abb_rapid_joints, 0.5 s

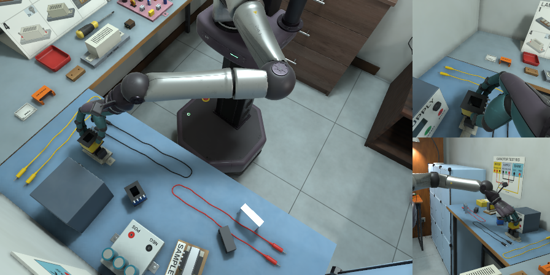R joints -54 93 -88 98 90 43 48, 649 -50 97, 48 9 -87, 17 -99 0, 37, tips 15 18 124, 24 70 126, 6 70 125, -10 43 56, -22 42 51. Torso joints 704. Camera 767 441 839, -40 -28 -87, -65 76 6
MoveAbsJ [-54.2,92.7,-87.8,98.2,89.8,42.7,47.5], vmax, fine, tool0;
g_MoveTo 37.4;
Set_thumb [14.9,18.0,124.3];
Set_index [23.8,70.4,125.8];
Set_middle [6.3,70.4,125.1];
Set_ring [-10.0,43.4,55.7];
Set_little [-21.9,41.8,50.6];
Set_torso [704.0];

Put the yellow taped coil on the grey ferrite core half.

MoveAbsJ [-54.2,94.5,-87.7,97.9,91.0,42.9,48.5], vmax, fine, tool0;
g_MoveTo 22.9;
Set_thumb [17.4,40.0,119.5];
Set_index [22.8,57.8,122.8];
Set_middle [5.4,60.1,122.0];
Set_ring [-10.1,43.7,55.6];
Set_little [-21.2,41.0,51.3];
Set_torso [705.8];
